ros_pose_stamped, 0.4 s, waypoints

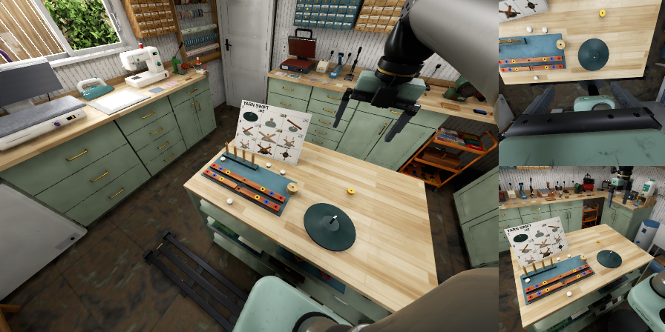R 450 121 487, 0 0 -100, 0 -100 0, 110. Base. Camera 2 190 727, 59 34 -73, 50 -87 0
pose: {position: {x: 0.4498, y: 0.1213, z: 0.4871}, orientation: {x: -1.000, y: 0.000, z: 0.000, w: 0.000}}
gripper: {position: 0.1100}
base: {forward: 0.0000, left: 0.0000, turn_left: 0.000}

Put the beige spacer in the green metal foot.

pose: {position: {x: 0.4499, y: 0.1211, z: 0.4874}, orientation: {x: -1.000, y: 0.000, z: 0.000, w: 0.000}}
base: {forward: 0.0031, left: 0.1211, turn_left: 0.002}
